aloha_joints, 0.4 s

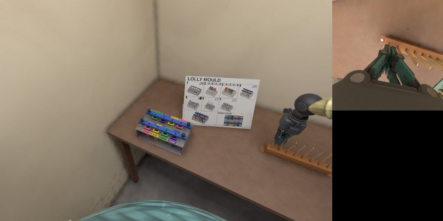R joints 115 45 40 100 104 57 49, 754 -318 127, 1 0 -100, -9 -100 0, 1. Torso joints 727. Base. Camera 126 29 779, 66 26 -71, 37 -93 0
[2.005, 0.781, 0.704, 1.746, 1.818, 0.990, 0.849, 0.01, 0.727, 0.000, 0.000, 0.000]

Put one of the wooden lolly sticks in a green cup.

[2.042, 0.791, 0.711, 1.757, 1.839, 1.023, 0.840, 0.00, 0.727, 0.000, 0.000, 0.000]
